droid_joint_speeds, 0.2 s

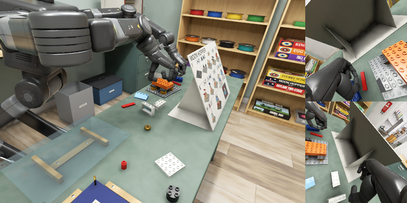R joints 107 42 -95 114 62 -71 67, 532 -101 896, 1 -1 -100, 98 20 0, 24, tips 17 19 106, 16 74 108, 6 43 74, -10 40 66, -22 39 59. L joints 110 44 -117 84 91 -35 14, 638 227 807, 0 0 -100, -88 47 0, 0, tips 18 -40 106, 19 -51 107, 6 -44 70, -10 -40 62, -21 -40 56. Torso joints 190. Base. Camera 492 -760 1173, 1 87 -49, 100 3 8

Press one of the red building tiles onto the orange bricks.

[0.00, 0.00, 0.00, 0.00, 0.00, 0.00, 0.00, 0.75, 0.000, 0.000, 0.000, 0.000, 0.000, 0.000, 0.000, 0.000, 0.000, 0.000, 0.000, 0.000, 0.000, 0.000, 0.000, -0.01, 0.00, 0.00, 0.00, 0.00, 0.00, -0.01, 1.00, 0.000, 0.000, 0.000, 0.000, 0.000, 0.000, 0.000, 0.000, 0.000, 0.000, 0.000, 0.000, -0.002, -0.005, -0.008, 0.000, 0.000, 0.000, 0.00]
